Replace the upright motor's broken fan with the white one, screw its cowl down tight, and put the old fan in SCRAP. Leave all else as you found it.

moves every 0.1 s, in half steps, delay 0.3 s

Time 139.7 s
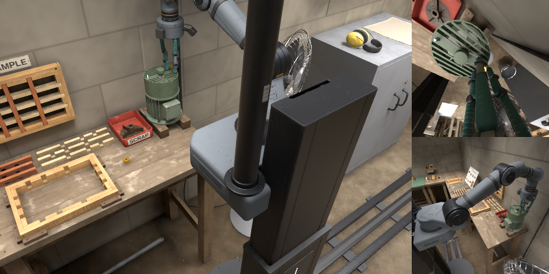C539 R462665561500600500437500577029e499579517

R500500500500610500500
R500500500500618500494
R500500500500618500500e505506497
R500500500501618502500
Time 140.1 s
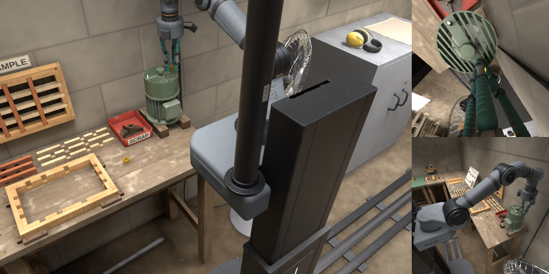C539 R462665562500600500442500582024e499579517

R500500500501618502500
R500500500501618502500
R500500500501618502500e504506500
R500500500501618502500
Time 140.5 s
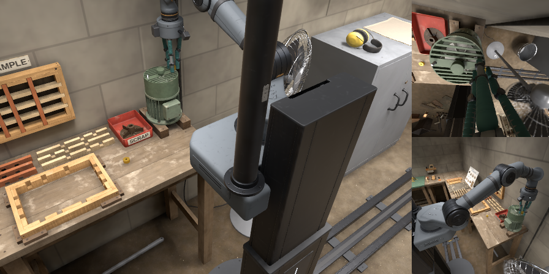C539 R462665562500600500528500596024e499580517

R500500500501618502500
R500500500501618502500e504508500
R500500500501618502500
R500500500501618502500
